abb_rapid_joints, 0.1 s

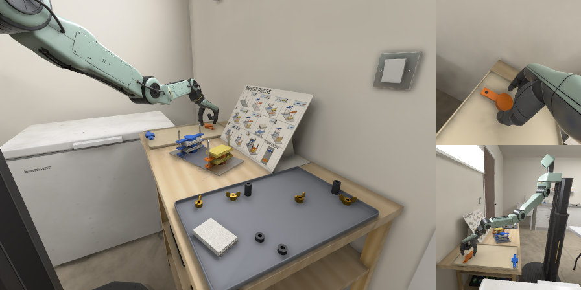R joints -43 53 40 -21 -60 51, 705 533 37, 0 17 -98, 100 0 0, 41, tips 19 15 149, 19 97 150, 8 53 89, -13 49 80. Torso joints 631. Base. Camera 247 -593 373, 39 84 -37, 90 -42 -2
MoveAbsJ [-43.3,53.0,39.7,-20.8,-60.2,51.5], vmax, fine, tool0;
g_MoveTo 40.5;
Set_thumb [19.3,15.1,148.6];
Set_index [19.2,96.9,149.8];
Set_middle [8.2,52.6,89.5];
Set_ring [-13.3,48.5,79.5];
Set_torso [630.6];
Set_base [0.0,0.0,0.0];

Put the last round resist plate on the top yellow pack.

MoveAbsJ [-43.2,53.3,37.4,-21.3,-58.2,52.5], vmax, fine, tool0;
g_MoveTo 40.4;
Set_thumb [19.3,15.4,148.6];
Set_index [19.2,97.1,149.7];
Set_middle [8.2,52.7,88.7];
Set_ring [-13.3,48.3,79.4];
Set_base [0.1,0.0,0.0];
